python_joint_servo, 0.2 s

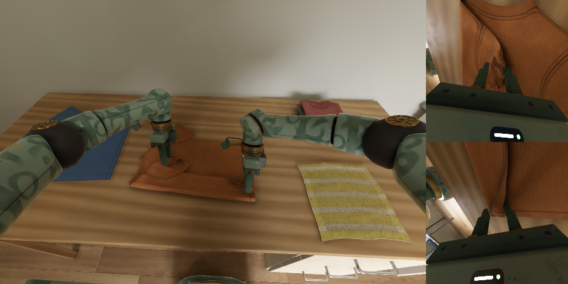R joints 81 17 -107 71 -104 98 -64, 418 -97 836, -46 0 -89, 88 -7 -46, 34. L joints 73 20 -84 50 124 -114 -26, 510 199 835, -38 -1 -92, 92 -6 -38, 34. Torso joints 351. Base. Head 3 50. Camera 138 4 1383, 64 3 -77, 5 -100 0
right.servo_j([1.420, 0.289, -1.870, 1.248, -1.814, 1.706, -1.118])
right.gripper.move(0.034)
left.servo_j([1.274, 0.345, -1.474, 0.873, 2.163, -1.992, -0.448])
left.gripper.move(0.034)
torso.move(0.351)
base.move(0.000, 0.000, 0.000)
head.move(0.054, 0.871)

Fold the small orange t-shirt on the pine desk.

right.servo_j([1.425, 0.298, -1.867, 1.268, -1.822, 1.695, -1.099])
left.servo_j([1.273, 0.359, -1.473, 0.901, 2.161, -1.986, -0.438])
head.move(0.054, 0.873)
